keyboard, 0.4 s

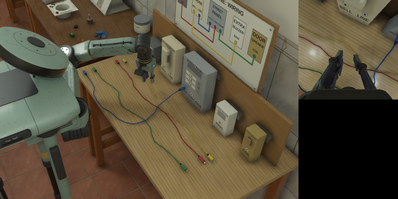R 6 1146 1388, 11 97 21, 83 2 -55, 30. Base. Camera 1236, 0 68 73, 100 -1 0

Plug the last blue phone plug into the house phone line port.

> a103 f2 w41 q20 j1
